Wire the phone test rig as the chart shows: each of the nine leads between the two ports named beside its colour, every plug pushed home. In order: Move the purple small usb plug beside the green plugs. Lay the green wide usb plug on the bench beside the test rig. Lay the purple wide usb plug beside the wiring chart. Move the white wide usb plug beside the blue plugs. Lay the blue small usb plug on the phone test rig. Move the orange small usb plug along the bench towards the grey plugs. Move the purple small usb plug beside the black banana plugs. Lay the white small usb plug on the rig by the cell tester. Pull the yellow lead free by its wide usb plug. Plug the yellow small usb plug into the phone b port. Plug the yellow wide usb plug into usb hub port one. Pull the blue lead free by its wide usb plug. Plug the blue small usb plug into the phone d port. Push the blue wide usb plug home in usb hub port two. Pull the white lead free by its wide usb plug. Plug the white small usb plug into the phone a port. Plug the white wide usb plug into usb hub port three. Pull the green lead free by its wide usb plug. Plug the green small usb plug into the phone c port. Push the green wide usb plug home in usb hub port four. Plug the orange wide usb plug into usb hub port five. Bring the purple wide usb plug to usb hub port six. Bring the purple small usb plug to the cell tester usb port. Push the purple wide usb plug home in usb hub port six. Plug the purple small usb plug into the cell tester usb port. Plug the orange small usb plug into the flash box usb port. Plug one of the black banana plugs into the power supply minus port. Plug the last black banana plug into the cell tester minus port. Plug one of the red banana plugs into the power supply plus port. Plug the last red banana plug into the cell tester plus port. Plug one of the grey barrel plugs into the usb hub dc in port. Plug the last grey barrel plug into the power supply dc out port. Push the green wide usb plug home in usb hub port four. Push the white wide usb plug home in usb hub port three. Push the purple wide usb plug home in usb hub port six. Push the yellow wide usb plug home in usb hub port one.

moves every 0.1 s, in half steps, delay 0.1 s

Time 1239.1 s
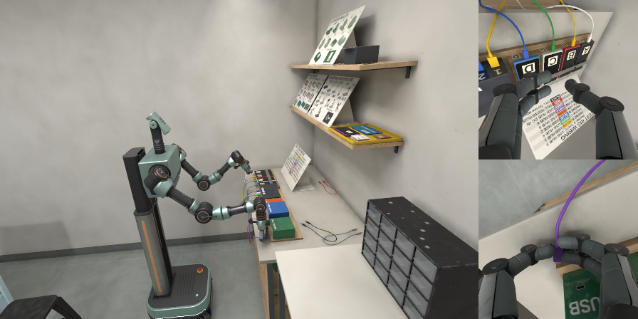C521 R516741548505600499527499596005t500487629i512507630m488511630e434690550 L505696705537571559486441580018t500518645i512483646m488483647e418700667

R508484509502466496500
R508484509502466496500
R506482508502468496500
R507482505500476497500
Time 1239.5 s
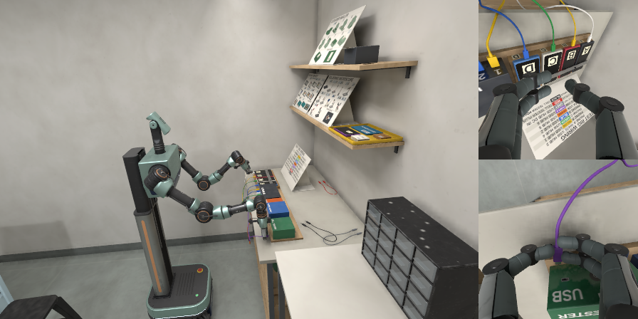C521 R518739550508600502503497600005t500487629i512507630m488511630e434689550 L505696705537571559486441580018t500518645i512483646m488483647e418700667

R507482505500484497500
hold
R498494501
hold
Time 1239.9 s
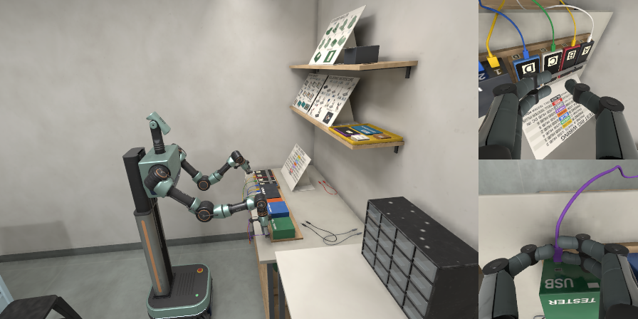C521 R520736551509600503493497600005t500487629i512507630m488511630e435688550 L505696705537571559486441580018t500518645i512483646m488483647e418700667

hold
hold
hold
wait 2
R503498500501496502500
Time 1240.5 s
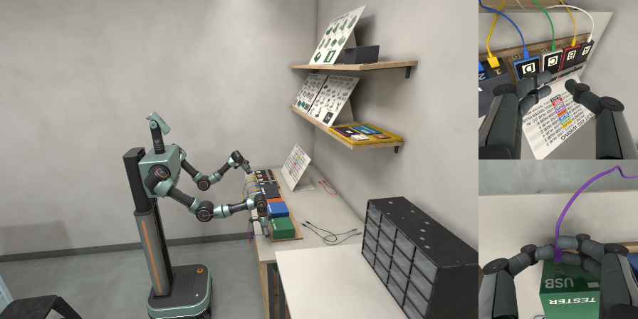C521 R520736551509600503493497600005t500487629i512507630m488511630e435688550 L505696705537571559486441580018t500518645i512483646m488483647e418700667

R507498499501494502500
R509498498501494502500
R507498499500494503500
hold
